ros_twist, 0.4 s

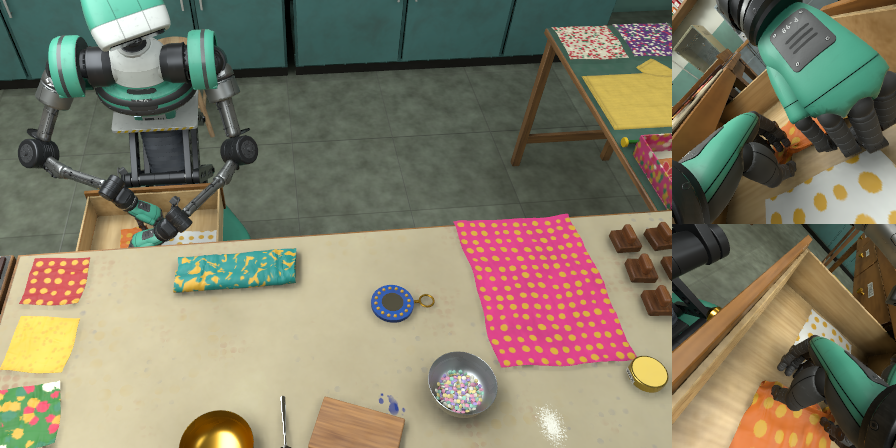R 362 -24 724, 0 -17 -99, 0 99 -17, 23, tips 15 28 124, 21 66 125, 4 65 125, -13 66 122, -27 68 109. L 476 -29 723, 0 -17 -99, 1 99 -17, 23, tips 15 -28 124, 21 -65 125, 4 -66 125, -13 -65 121, -27 -67 110. Base. Camera 1759 421 2270, -66 8 -75, 10 99 1

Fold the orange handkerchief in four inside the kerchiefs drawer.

right_twist: {linear: {x: -0.001, y: 0.043, z: -0.002}, angular: {x: 0.19, y: 0.00, z: 0.00}}
right_gripper: {position: 0.023}
right_thumb: {thumb_x: 0.000, thumb_y: 0.000, thumb_z: 0.000}
right_index: {index_x: 0.000, index_y: 0.000, index_z: 0.000}
right_middle: {middle_x: 0.000, middle_y: 0.000, middle_z: 0.000}
right_ring: {ring_x: 0.000, ring_y: 0.000, ring_z: 0.000}
right_little: {little_x: 0.000, little_y: 0.000, little_z: 0.000}
left_twist: {linear: {x: -0.002, y: 0.044, z: -0.001}, angular: {x: 0.18, y: 0.01, z: -0.02}}
left_gripper: {position: 0.023}
left_thumb: {thumb_x: 0.000, thumb_y: 0.000, thumb_z: 0.000}
left_index: {index_x: 0.000, index_y: 0.000, index_z: 0.000}
left_middle: {middle_x: 0.000, middle_y: 0.000, middle_z: 0.000}
left_ring: {ring_x: 0.000, ring_y: 0.000, ring_z: 0.000}
left_little: {little_x: 0.000, little_y: 0.000, little_z: 0.000}
cmd_vel: {linear: {x: 0.000, y: 0.000}, angular: {z: 0.000}}
